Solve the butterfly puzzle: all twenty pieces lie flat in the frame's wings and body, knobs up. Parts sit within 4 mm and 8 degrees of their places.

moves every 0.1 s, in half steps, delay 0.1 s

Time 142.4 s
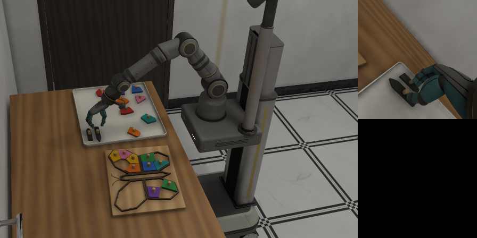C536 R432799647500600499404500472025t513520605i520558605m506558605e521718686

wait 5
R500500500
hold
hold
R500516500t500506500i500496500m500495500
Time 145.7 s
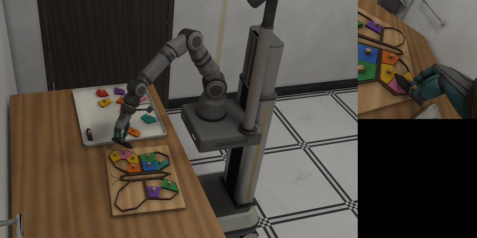C536 R463793615499600501448500414005t513530604i520548605m505547605e525714690

R618500380498418498500
R614498384498422498500
R605500393498428498500
R587502411498440500500
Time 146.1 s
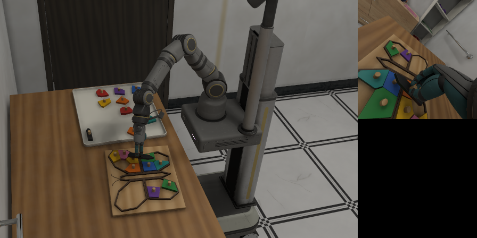C536 R483793595499600500492500400005t513530604i520548605m505547605e519719687

R567510433500454500500
R545514455500470500500
R524516476500484500500
R508514490
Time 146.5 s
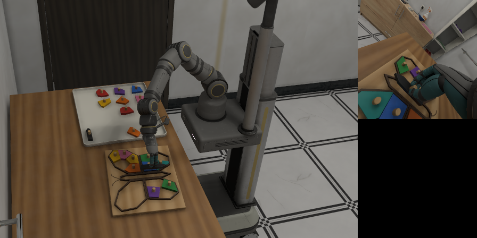C536 R494794584499600500518501402005t513530604i520548605m505547605e514725680

R502508498498498500500t499506498m500495498
hold
hold
hold
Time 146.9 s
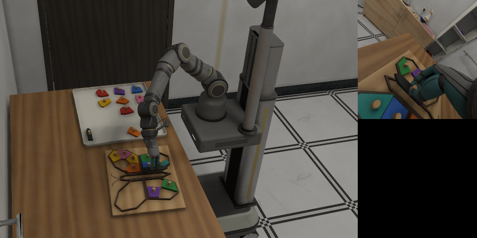C536 R494796583499600500519500402005t513530604i520548605m505547605e513726679

R500510504494498498500
R500524506490498498500
R500532508490498498500
R500532506494498500500
